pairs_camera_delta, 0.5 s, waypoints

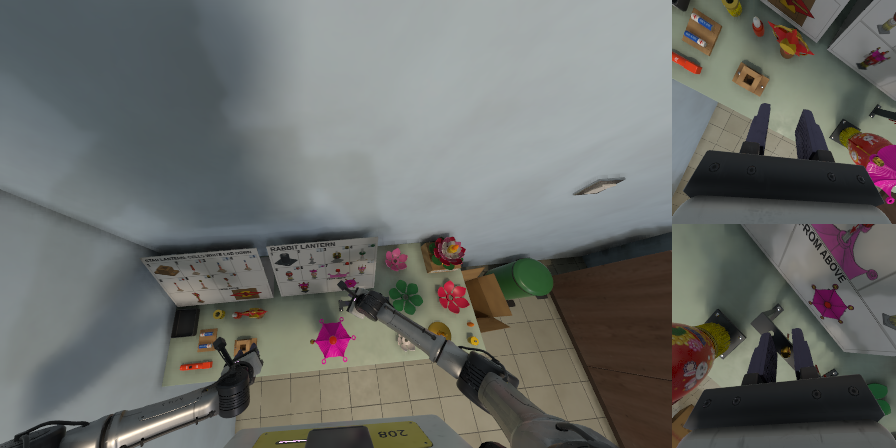R 62 305 890, -34 22 91, 45 -82 37, 22. L -279 412 712, -18 3 98, 90 -41 18, 34. Base. Camera 1057, 0 -40 -91

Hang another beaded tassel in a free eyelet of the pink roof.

R: position x=+1 y=+3 z=+4 rotation rx=+0.0 ry=+0.1 rz=+0.0 grip=-13 | L: position x=+0 y=+0 z=+0 | base forward=+0 left=+0 turn_left=+0.0
